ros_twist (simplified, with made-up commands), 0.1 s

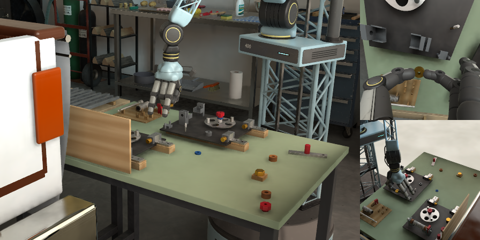R 640 1 88, 1 0 -100, 88 47 1, 17, tips 0 -23 157, 30 103 173, 0 17 159, -30 100 174. Base. Camera 1804 1549 674, -59 -75 -32, -79 61 2

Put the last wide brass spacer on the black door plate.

twist: {linear: {x: 0.015, y: 0.116, z: 0.039}, angular: {x: 0.00, y: -0.02, z: 0.72}}
gripper: {position: 0.002}
thumb: {thumb_x: 0.000, thumb_y: 0.000, thumb_z: 0.000}
index: {index_x: 0.000, index_y: 0.000, index_z: 0.000}
middle: {middle_x: 0.000, middle_y: 0.000, middle_z: 0.000}
ring: {ring_x: 0.000, ring_y: 0.000, ring_z: 0.000}
cmd_vel: {linear: {x: 0.000, y: 0.000}, angular: {z: 0.00}}
